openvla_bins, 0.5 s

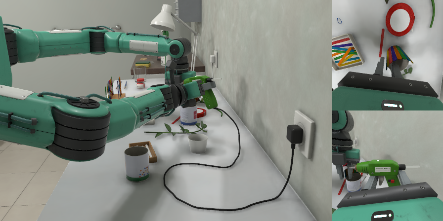R 126 -76 1068, 69 -21 69, 66 -19 -72, 55. L 58 -32 1260, 4 95 30, 91 9 -41, 20. Base. Camera 438, -4 -95 -30

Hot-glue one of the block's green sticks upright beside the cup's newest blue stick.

128 128 128 128 128 128 128 95 66 122 131 108 121 47 128 128 128
